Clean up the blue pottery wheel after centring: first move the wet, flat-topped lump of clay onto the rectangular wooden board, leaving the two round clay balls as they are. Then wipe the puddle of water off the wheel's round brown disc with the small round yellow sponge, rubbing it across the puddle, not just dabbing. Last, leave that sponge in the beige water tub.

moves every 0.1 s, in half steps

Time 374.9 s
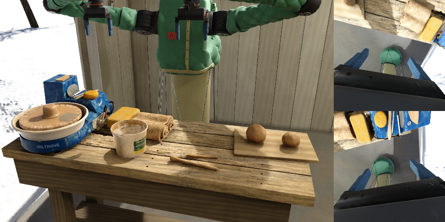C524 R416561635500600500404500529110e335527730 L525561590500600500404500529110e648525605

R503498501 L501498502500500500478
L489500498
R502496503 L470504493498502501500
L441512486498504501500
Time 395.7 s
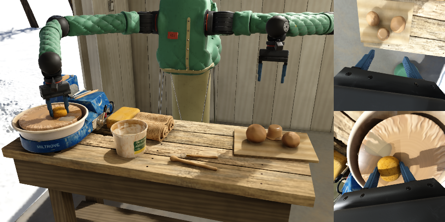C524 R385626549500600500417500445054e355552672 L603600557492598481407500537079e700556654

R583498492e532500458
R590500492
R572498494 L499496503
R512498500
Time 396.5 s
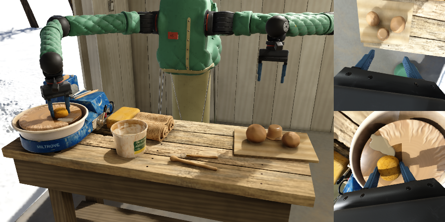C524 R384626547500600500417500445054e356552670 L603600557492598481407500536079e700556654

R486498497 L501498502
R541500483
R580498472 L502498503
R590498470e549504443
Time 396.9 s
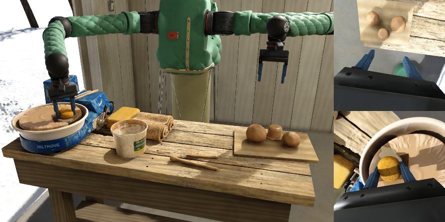C524 R392626544500600500417500445054e360553665 L604600557492598481407500537079e700555654

R565498479e541504452
R509498496e517506482
R449500516e493508507 L495494503
R411498529e479508523
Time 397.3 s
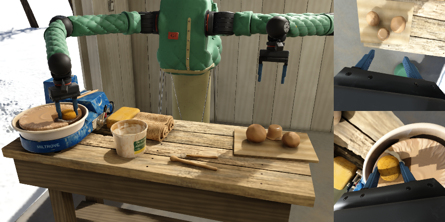C524 R393626543500600500417500445054e361552664 L603600557492598481407500537079e700556654

R409498528 L498494504
R441500516
R486498500
R536498474
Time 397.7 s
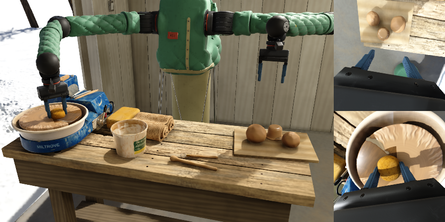C524 R383626545500600500417500445054e357553668 L604600558492598481407500537079e700556654

R570500453 L501498502
R576500451e562508429 L499496503
R558498465e551504446 L497496502
R511496495e521504477 L498494504
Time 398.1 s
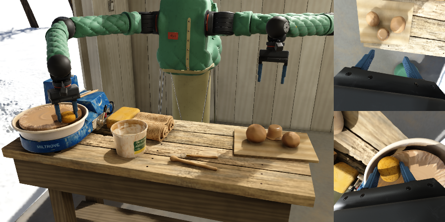C524 R398627535500600500417500445054e366553658 L603600557492598481407500537079e700556654

R459498524
R420496546 L497494507
R417500549 L498494504
R446500527
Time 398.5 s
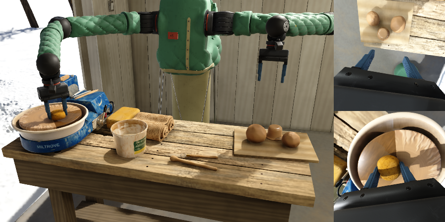C524 R383626543500600500417500445054e359553666 L604599558492598481407500536079e700556654

R483500504 L500500500
R529498467e541506450
R556498440e568504421 L500498500
R563498436 L498496501
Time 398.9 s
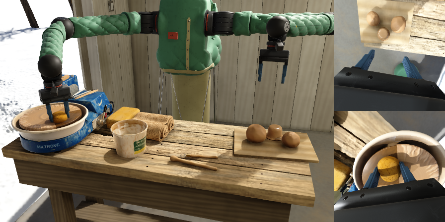C524 R390626534500600500417500445054e364553660 L604600557492598481407500537079e700556654

R546498454
R507498496 L497494507
R466498536
R436496563e459504543
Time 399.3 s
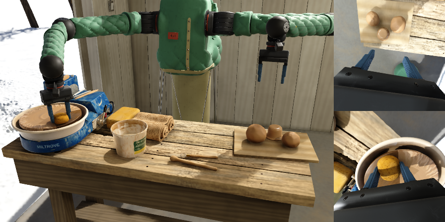C524 R389627535500600500417500445054e366554658 L603600557492598481407500537079e700556654

R431494570e456496550
R462474544
R499450513
R538432492
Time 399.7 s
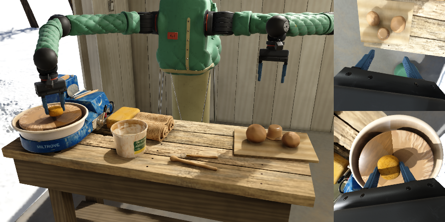C524 R383619542500600500417500445054e359551667 L604600557492598481407500537079e700556655

R556428488 L500498500
R556444490e532478465
R543462493
R524480496
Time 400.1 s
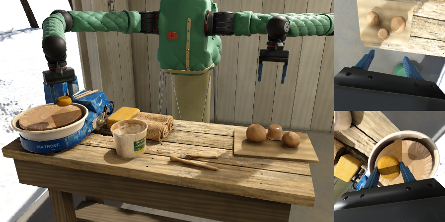C524 R394609539500600500417500445054e362545663 L604600557492598481407500537079e700556654

R507494500
L497496502
hold
hold
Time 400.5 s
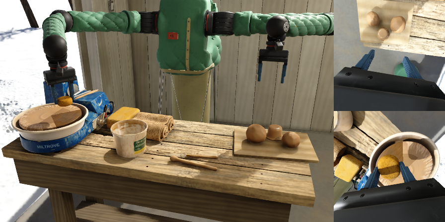C524 R395609539500600500417500445054e363545663 L603600557492598481407500537079e700556654

hold
hold
R499496506
hold
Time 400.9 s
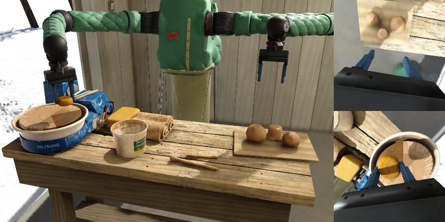C524 R395609539500600500417500445054e363545663 L603600557492598481407500537079e700556654

L499496503
hold
hold
R519498497
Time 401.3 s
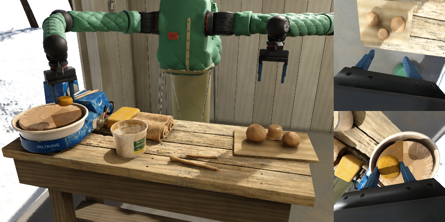C524 R395609539500600500417500445054e363545663 L604600557492598481407500537079e700556654

R546500490
R572502482e543506453
R589502476e554504444
R600500474e561506439
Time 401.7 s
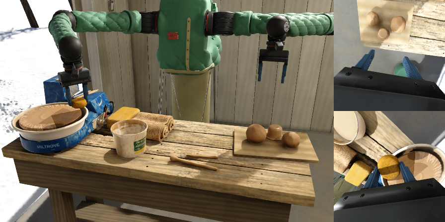C524 R413610534500600500417500445054e370544656 L604600557492598481407500537079e700556654

R602502474e564510440
R601502476e566512441
R600500474e573510439 L498496504
R602500474499502498500e575514440
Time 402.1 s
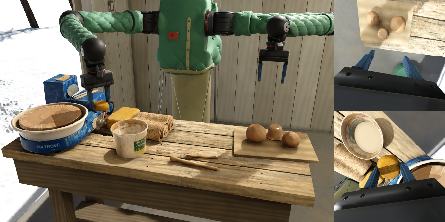C524 R433611529500600500417500445054e382544645 L603600557492598481407500537079e700556654

R600502474e577512443
R598510475e582516442
R594522475e583524444
R564554485
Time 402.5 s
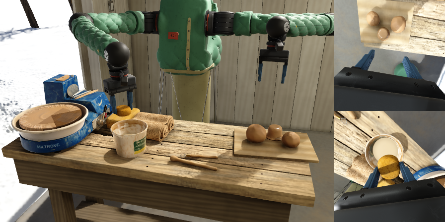C524 R457615522500600500416500446054e396546635 L604600557492598481407500537079e700556654

R533582493
R509588499
R502576503e524548485
R499558503
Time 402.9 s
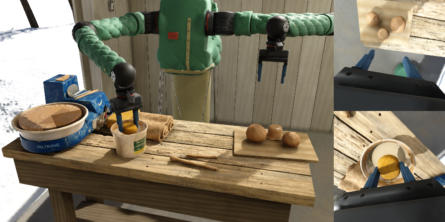C524 R459634521501600500416501446054e399556633 L603600557492598481407500537079e700556654

R500544504
R499522503
hold
hold
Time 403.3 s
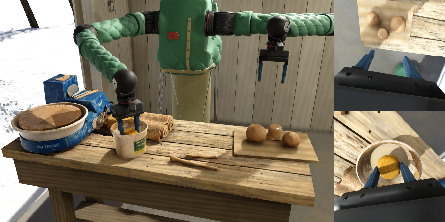C524 R460639521501600500416500446054e400559632 L604600557492598481407500537079e700556654

hold
hold
hold
R497498502
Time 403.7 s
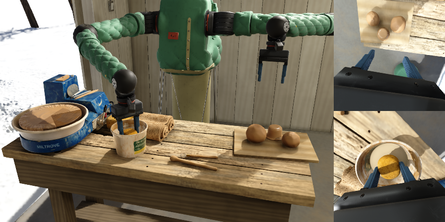C524 R459639521501600500416500446054e400559632 L604600557492598481407500537079e700556654

hold
hold
hold
R499508506
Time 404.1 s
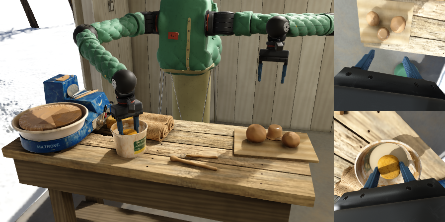C524 R459639521501600500416500446054e400559632 L603600557492598481407500537079e700556654

R500518507501498502522
R500514504
R499500503498500501500
hold
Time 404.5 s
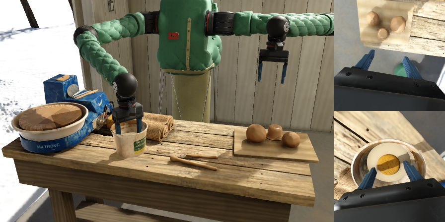C524 R459642522500600500416500445076e400561632 L604600557492598481407500537079e700556654

R499492503
R499478503
R499460503e516486492
R498434501e516474492
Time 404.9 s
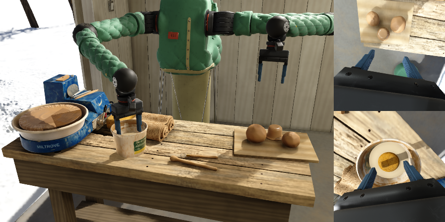C524 R459636522499600500416499445076e400558632 L603600557492598481407500537079e700556654

R499414503e515470493 Le494494490
R499406503e516468492
R499400503e517462494
R499404503e521464491
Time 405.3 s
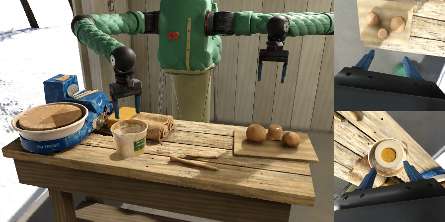C524 R459618522499600500416499445076e399548634 L603600557492598481407500537079e700555654

R499410503e521472491
R499426503e521478491
R499448503e521486491
R499474503
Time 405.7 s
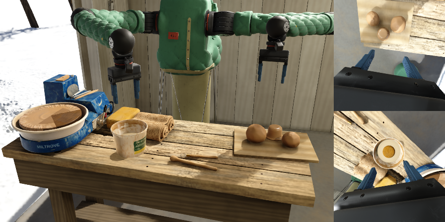C524 R459602522500600500416499445076e399540634 L604600557492598481407500537079e700555654

R499490503
hold
R498496504
hold
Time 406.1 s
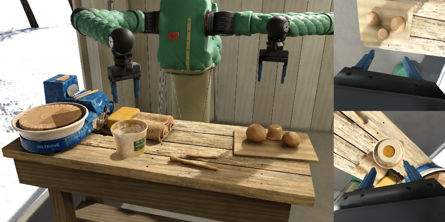C524 R459602522500600500416500445076e399540634 L603600557492598481407500537079e700555654

hold
hold
hold
hold
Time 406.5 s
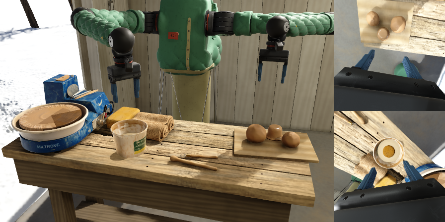C524 R459602522500600500416500445076e399540635 L604600557492598481407500537079e700555654

hold
hold
hold
R499496503
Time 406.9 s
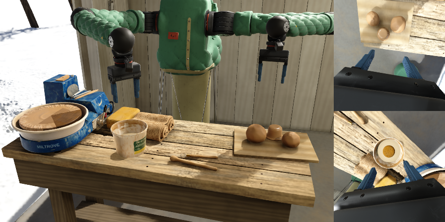C524 R459602522500600500416500445076e399540635 L604600557492598481407500537079e700555654

hold
hold
hold
hold
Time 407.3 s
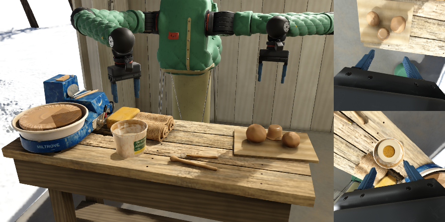C524 R459602522500600500416500445076e399540634 L604600557492598481407500537079e700555654

done
